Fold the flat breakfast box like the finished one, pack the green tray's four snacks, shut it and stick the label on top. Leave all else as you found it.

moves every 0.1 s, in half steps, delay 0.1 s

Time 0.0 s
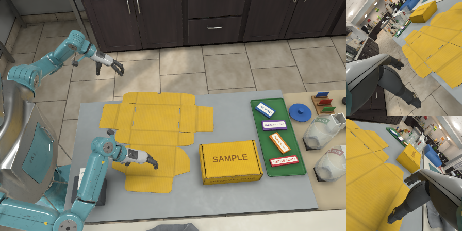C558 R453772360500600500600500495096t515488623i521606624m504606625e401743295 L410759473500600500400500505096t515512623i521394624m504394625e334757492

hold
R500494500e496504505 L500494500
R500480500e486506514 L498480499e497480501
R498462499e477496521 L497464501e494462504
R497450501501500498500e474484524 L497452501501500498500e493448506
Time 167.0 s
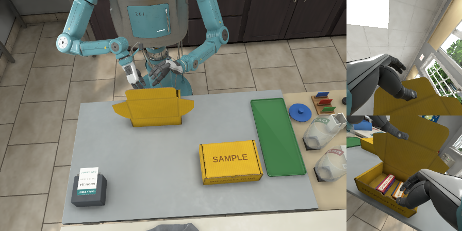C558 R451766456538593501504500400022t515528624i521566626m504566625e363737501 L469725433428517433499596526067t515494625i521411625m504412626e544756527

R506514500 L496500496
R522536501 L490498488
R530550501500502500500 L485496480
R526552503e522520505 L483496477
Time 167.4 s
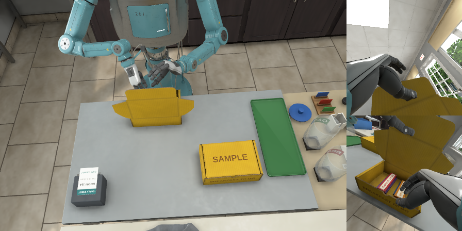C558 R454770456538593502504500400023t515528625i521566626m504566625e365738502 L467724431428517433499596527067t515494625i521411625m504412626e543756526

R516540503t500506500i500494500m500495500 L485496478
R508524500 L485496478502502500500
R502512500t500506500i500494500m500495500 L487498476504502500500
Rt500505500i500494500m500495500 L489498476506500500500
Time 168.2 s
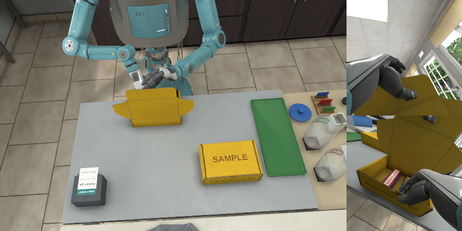C558 R457778456538593501503500400003t515537625i521554626m504556625e368742503 L462724421426522436499594534067t515494625i521411625m504412626e539752516

R500504500t501508498i500494498m500498499 L499510480514500500500
R500504500t502524492i499485493m500495497 L498526492
Rt504536482i498477487m501491494 L500536504492502498500
Rt505539478i496474485m501489493 L498538510472502491500
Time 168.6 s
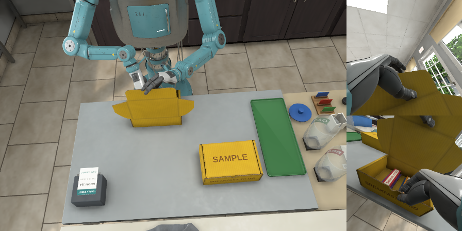C558 R457779456538593501503500400000t516539624i523551626m504552624e368742503 L462727418426527438499591541067t515494625i521411625m504412626e539751513

L496532514454504485500
Ri497473485m500489494 L491526518439504480500
Rt505537479 L489524520433506474500
L485526520435506466500i500503501
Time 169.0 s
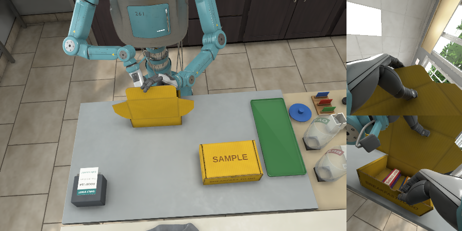C558 R457779456538593501503500400000t516541624i521552626m505552624e368742503 L461732422427510433513599500069t518493625i520407625m504412626e539749511

L483524515441502454500i501507501
L478524513450496444500t496503500i501509501
L478526511452494440500i502512501
L480530511450494440500t496504499i502512501
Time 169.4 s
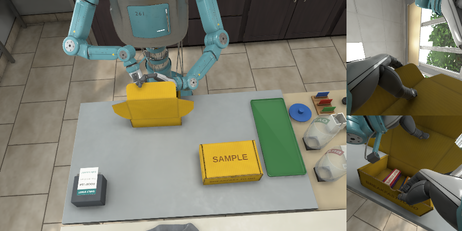C558 R457779456538593501503500400000t516541624i521552626m505552624e368742503 L457736425430509429546582465068t516493625i519408625m504412626e542745507

R500508500 L486536510454496445500t497504499i503510501
R500520500 L490546506463498453500
R500526500 L496554500483496461500
L498558494507490470500t501500500i502503500
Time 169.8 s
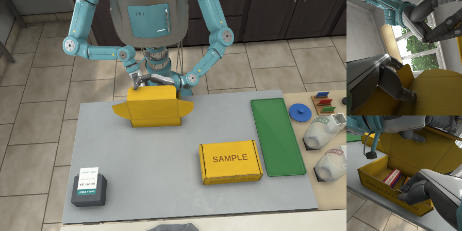C558 R457779456538592500503499400000t516540624i521551626m505552624e368742504 L456743427434511425567553449067t513496624i521416626m504412626e546741505

L500540504517488481500t502499501i502501500
L501514530512492490500i502500500
L506490554514494498500t500494500i501501500m500505500
L520476567524490507500t499496500i501500500
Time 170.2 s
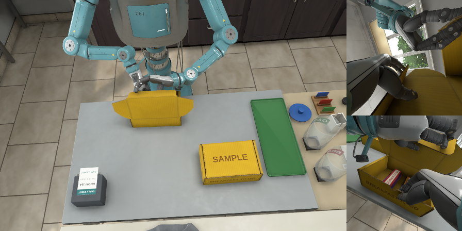C558 R457779456539592500503499400000t516540624i521551626m505552624e368742504 L456748433441524423575551458066t516494625i521413625m504413626e553740508

L538468563540484515500t499496500m500505500
L554462554551478524500t500494500i500504500m500502500
L567464534557476528500t500493500i500506500m500502500
L576470510561476530500t500493500i500506500m500502500
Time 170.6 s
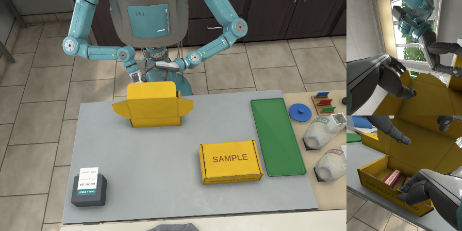C558 R457779456539592500503499400000t516540624i521551626m505552624e368742504 L465742444446538425571569484057t515489625i521415625m504417626e563739517

L582474493561474532500t500501500i500501500m500500499
L585478485561474532500m500499500
L585484481561474532500
L587488479561474532500
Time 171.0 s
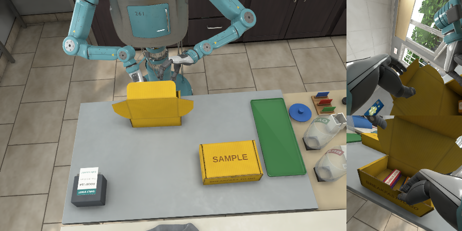C558 R457779456539592500503499400000t516540624i521551626m505552624e368742504 L482737444448557437552580530054t515487625i521418625m504418625e574734526

L583496477561474532500
L577504468563474532500
L569514462563474532500
L565524458561474532500
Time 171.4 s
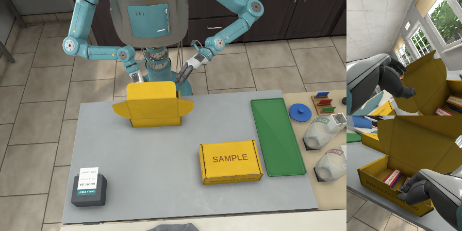C558 R457779456539592500503499400000t516540624i521551626m505552624e368742504 L500738438441570458521563575055t515488625i521418625m504417626e583722529

L563530460561474530500
L563532460563474530500
L561532462561476530500
L557534462559476530500
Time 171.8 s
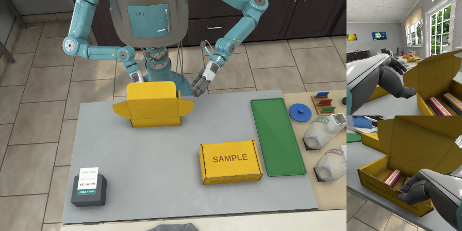C558 R457779456539592500503499400000t516540624i521551626m505552624e368742504 L512743432433570476497530595055t515488625i521418625m504417626e585716527

L544534449547480524500
L522530427530488515500
L505528408514494506500
L497526396504498502500
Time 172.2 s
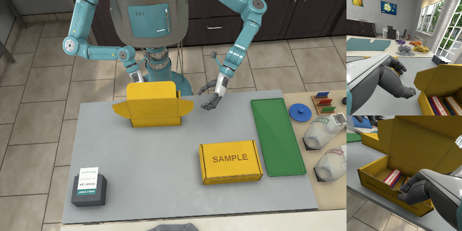C558 R457779456539592500503499400000t516540624i521551626m505552624e368742504 L519750418425564487483500599055t515488625i521418625m504417626e578716515

L497520416
L497512456
L500504486
hold
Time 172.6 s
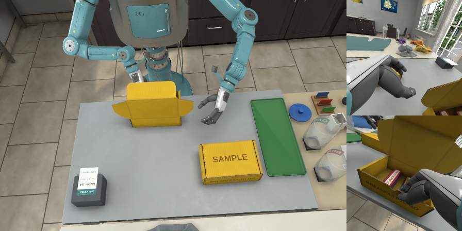C558 R457779456539592500503499400000t516540624i521551626m505552624e368742504 L518753407424564488484500599055t515488625i521418625m504417626e571719507

hold
hold
hold
L502504496
hold
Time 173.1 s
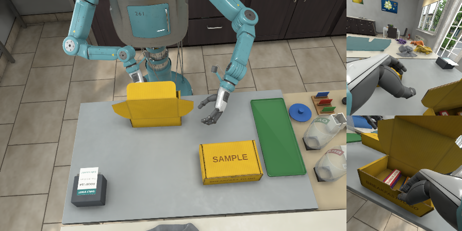C558 R457779456539592500503499400000t516540624i521551626m505552624e368742504 L518752407425564487483500599055t515488625i521418625m504417626e571719507

hold
hold
L478512495e492498492
L456520495e484502485
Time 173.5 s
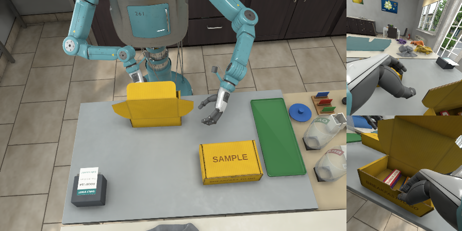C558 R457779456539592500503499400000t516540624i521551626m505552624e368742504 L518753407425564487483500599055t515488625i521418625m504417626e570719507

L450522500500502500500e486506490
L460520513
L475516531
L484514550
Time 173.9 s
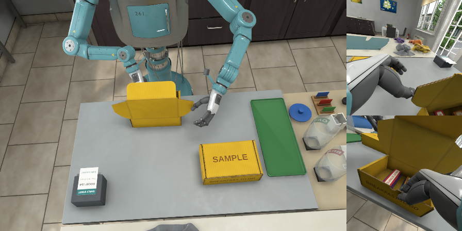C558 R457779456539592500503499400000t516540624i521551626m505552624e368742504 L509757409425564487484500599055t515488625i521418625m504417626e569720506

L490514556t500501500
L486518554
L477516545
L467512539t500503500
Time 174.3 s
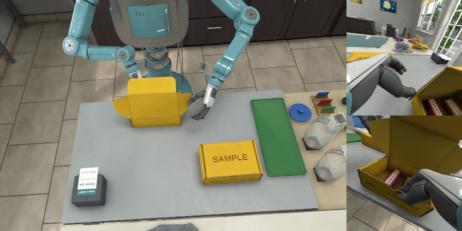C558 R457779456539592500503499400000t516540624i521551626m505552624e368742504 L507759418425564487484501599054t515486625i521418625m504417626e574720512

L455504523t499505500
L452494508t499500500i500503500m500503500
L456488497t500496500i500508500m500509500
L462488491i500505500m500505500
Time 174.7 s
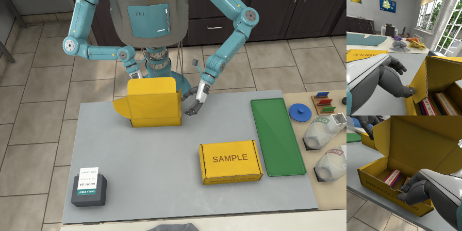C558 R457779456539592500503499400000t516540624i521551626m505552624e368742504 L498759424425564487484500599050t514485624i521419625m504419626e572724513

L468490487t501496500i500505500m500506500
L474492487t501501500i500501500m500501500
L478492487t502492499i500507499m500504499
L480494489t503481496i500513497m500507498
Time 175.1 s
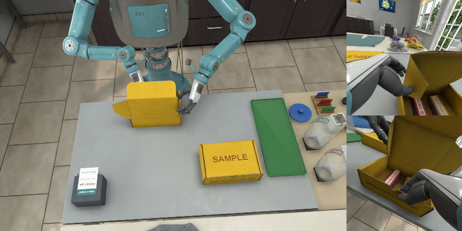C558 R457779456539592500503499400000t516540624i521551626m505552624e368742504 L492757423425565488484500599040t513480624i521425625m504425626e569725510

L486496492t505470491i499520495m500511497
L490496496t505470489i499520494m501512497
L492496498t504477490i500518494m501509497
L492496500t503485493i500515494m500507497
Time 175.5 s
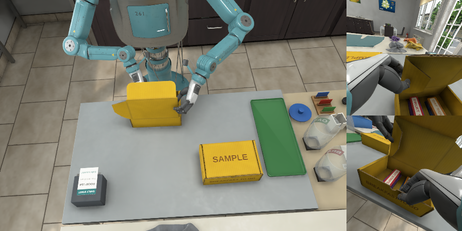C558 R457779456538592500503499400000t516540624i521551626m505552624e368742504 L489756421425565488484500599004t516457619i520439622m504436623e567726508

L492498498t502482492i500519493m500511497
L492498498m500510498e500494494
L494498494t502480491i498518493m500510497
L494500492t502477489i497517492m500511496
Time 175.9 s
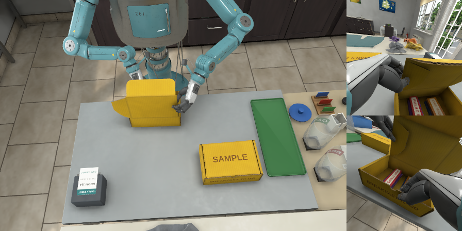C558 R457779456538592500503499400000t516540624i521551626m505552624e368743504 L489756421425564487484500599000t516457619i523445622m504440623e567725507

L496500490t503476488i498518492m501512496
L496500490i498520491
L496500492t503475487i493517492m501512495
hold
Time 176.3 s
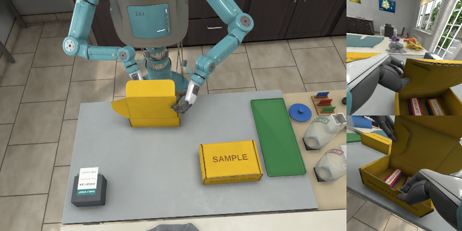C558 R457779455538592500503498400000t516541624i521552626m505552624e368743504 L488756419425565487484500599000t515457620i525446623m505442624e566725506

L498500498t505473486i497520490m500513494
Lt507479491i502517493m500511496
Lt506484494i502514495m500509497
L500502494500502500500t502491497i499507497m500504498
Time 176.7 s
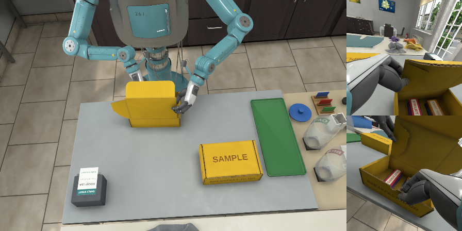C558 R457779455539592500503498400000t516541624i521552626m505552624e368743504 L488755419424564487484500599000t513457621i520445624m505442624e566725506

L500502488t499499499i498500499m500500499
L501502484500502500500t499500499i498499499m500499499
L501502482500504500500t500501499i499499499m500498499
L503502482t500501500i499499500m500498500
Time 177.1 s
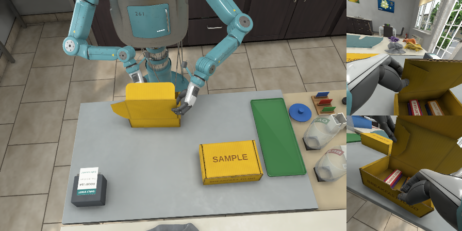C558 R457779455539592500503498400000t516541624i521552626m505552624e368743504 L488755417424564489486500599003t511460621i519442624m505441624e565724504

L503502482500502500500t500501499i499498500m500497500
Rt502520492i499486494m500495498 L506498490t502512502i500490501m500491501
R498520502504502502500t500499500i500499500m500499500 L510494500502502500500t503522502i502480501m500487501
R498518500504504502500i499501500m500501500 L514490508t505530502i502478501m500486501
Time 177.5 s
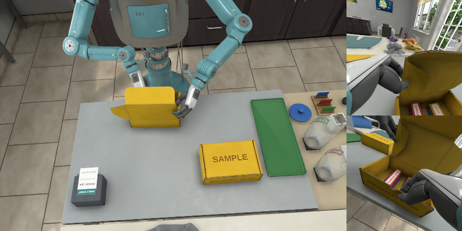C558 R457779455538592500503498400000t517540624i523552626m505552624e368743504 L489755415424564490487500599018t512468622i518435624m505434625e565722503

R500514498t499499500i498501500m500502500 L518490513500500500500t505531500i501483501m499486501
R500502496500504502500t499499499i499502499m500502499 L525484519t505524498i502493500m499489500
R498494496500504500500t500499500i500503500m500503500 L537476525t501505500
R494480496500504500500t499496499i500506499m500505500 L549474532498504496500t500493501
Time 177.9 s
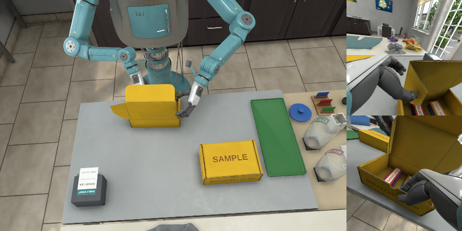C558 R457781455537593500500500400003t516537624i521554626m505554624e369743504 L493752418424564490487500599070t518502623i520416625m504417625e570720507

R488460498t499489500i500512500m500511501 L557476544496514488500t498489502
R478444497t499482500i500516500m499516502 L550486562493526476500t498495501i500506500m500506500
R466440497500498496500t499482500i500518500m499518501 L533504581489540464500t499493500i500511500m500512500
R446446496500496492500t500484500i500517500m499518500e440460508 L513518588487548456500t499489500i500512500m500512500
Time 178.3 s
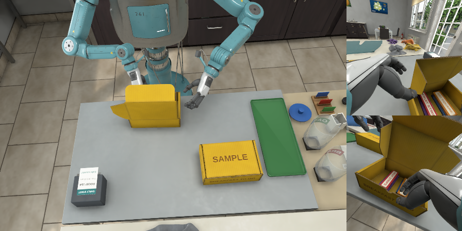C558 R453772454538593499499500400031t515523624i521569626m505568625e365739503 L504748429432573497500505600058t515493624i521419625m504419625e580713516

R422454492500494486500t500491500i500511500m500511500e411450527 L501524588487548454500t500489500i500512500m500512500
R404458489501494480500e396442547 L478530577493532462500t500489500i500504500m500505500
R398460489503492478500m500501500 L446538556501506474500t500490500i500504500m500504500
R401460481501494478500 L419540537504484486500t500497500i500503500
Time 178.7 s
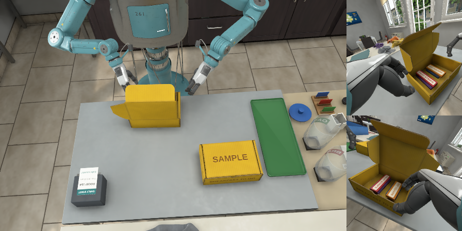C558 R437762453548588501503500400056t515512624i521582626m504582625e345728511 L503754447456590506529507596033t515480624i521431625m504432625e582712518

R409464469501496478500 L405542529506472492500t501486496i500512497m500507498
R424470450499504478500 L405542525506468494500t500497500i500501500m500501500
R442474424499512478500 L409544519504468494500t500491498i500504499m500502499e423562454
R457480407499518478500 L426548514504476496500t501484495i499509497m500505498
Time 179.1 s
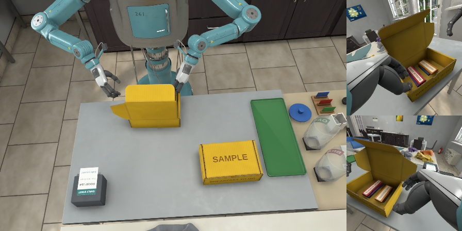C558 R420754444561579501503499400056t515511624i521582626m504582625e336718518 L484763453461592502510502599019t516471623i521437624m504436625e569724508

R461482401499520476500 L448552508502488498500t500501501i500499501m500499501
R465486401499520478500 L468552505t499508502i500493502m500497501
R469490401499518480500 L480548501t499511503
R483502401498514486500 L486538500500500500500t500499502i500503501m500504501
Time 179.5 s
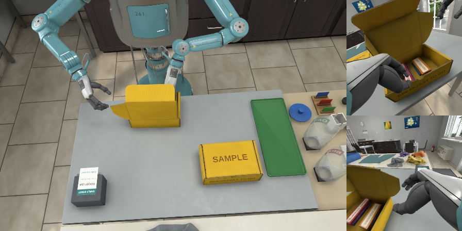C558 R412750423573568492489500401056t515511624i521582626m504582625e341721511 L474774454463593501502500600019t515469623i521436625m504435625e560732507

R497518402 L494522500t500496501i500504501m500504501
R506522424500502498500 L498510500t500494500i500505500m500505500
R507514462 Lt500494500i500507500m500506500
R502506492 L500504502t500495500i500507500m500506500
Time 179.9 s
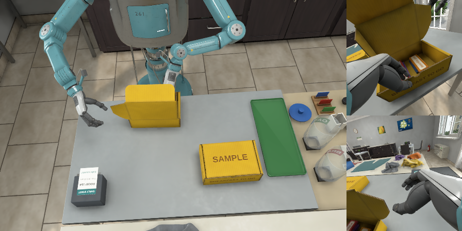C558 R412752406576564489485500401056t515511624i521582626m504582625e349723503 L473778454463593501502500600013t515467625i521439626m504439626e559733507

Lt500500499i500507500m500506500
L500504500t500501499i500506499m500506499
L500504498t500495498i500504498m500501499
Lt501482494i499510495m501504497
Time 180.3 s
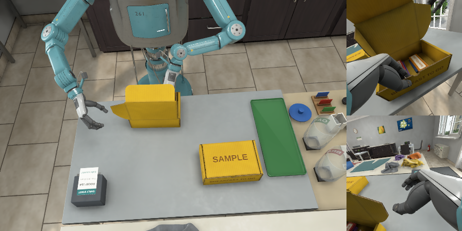C558 R412753405576564489485500401056t515511624i521582626m504582625e350724502 L473779454463593501502500600002t515465624i521448626m504447625e559734507

L500502500t503468486i498518490m501507495
Lt505462480i498525486m501511494
L500502500
hold
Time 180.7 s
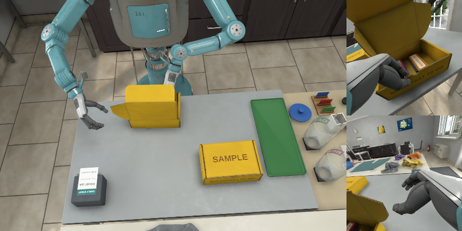C558 R412753405576564489485500401056t515511624i521582626m504582625e350724502 L473779454463593501502500600000t515460623i521449625m505448624e559734507

Lt505465480
L500508500i498525485
L500520500
L500526500
R500502498 L500526500
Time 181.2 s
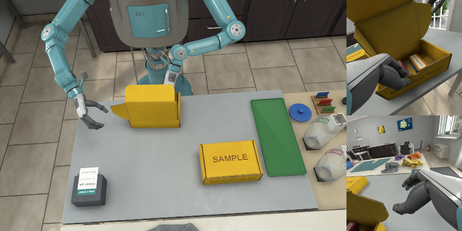C558 R412752406576564489485500401056t515511624i521582626m504582625e350724502 L473779454462592500502501600000t516460623i521449625m506448624e559734508

Lt505464480i498524487
hold
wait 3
R498502494
R498502492
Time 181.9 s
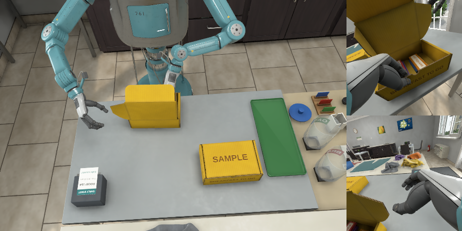C558 R412753406576564489485500401056t515511624i521582626m504582625e350724502 L473779454462592500502501600000t516460623i521449625m506448623e559734508

hold
hold
hold
R522512493e508500492
